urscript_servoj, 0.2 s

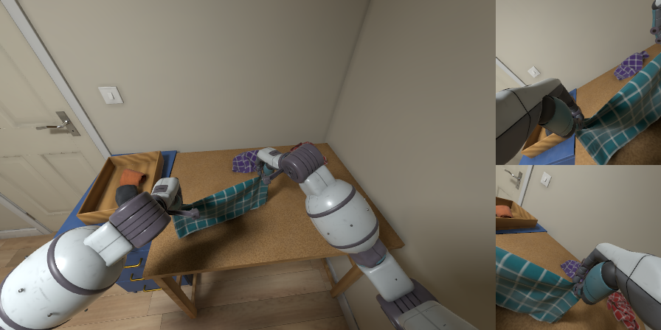R joints 38 27 -22 122 22 -78 20, 678 -122 1001, 25 7 -97, 93 28 26, 0, tips 22 53 151, 31 70 154, 6 70 153. L joints 38 46 -38 139 6 -92 61, 566 187 999, 27 5 -96, -95 -14 -27, 0, tips 20 -52 152, 28 -67 155, 5 -66 154. Torso joints 525. Base. Head -6 41. Camera 165 -8 1507, 75 -8 -66, -10 -99 0
servoj([0.6580, 0.4690, -0.3895, 2.1344, 0.3757, -1.3594, 0.3439]) # right
rq_move(255) # right
set_thumb([0.022, 0.053, 0.151]) # right
set_index([0.031, 0.070, 0.154]) # right
set_middle([0.006, 0.070, 0.153]) # right
servoj([0.6590, 0.8048, -0.6719, 2.4301, 0.0972, -1.6109, 1.0608]) # left
rq_move(255) # left
set_thumb([0.020, -0.052, 0.152]) # left
set_index([0.028, -0.067, 0.155]) # left
set_middle([0.005, -0.066, 0.154]) # left
set_torso([0.525])
set_base([0.000, 0.000, 0.0000])
set_head([-0.1009, 0.7203])

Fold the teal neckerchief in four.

servoj([0.6974, 0.4405, -0.4140, 2.0594, 0.3741, -1.3558, 0.3312]) # right
set_thumb([0.024, 0.070, 0.144]) # right
set_index([0.030, 0.056, 0.148]) # right
set_middle([0.007, 0.064, 0.150]) # right
servoj([0.6708, 0.8028, -0.6546, 2.3625, 0.1425, -1.5653, 1.0411]) # left
set_thumb([0.024, -0.074, 0.143]) # left
set_index([0.029, -0.048, 0.147]) # left
set_middle([0.006, -0.059, 0.150]) # left
set_base([0.000, 0.000, 0.0002])
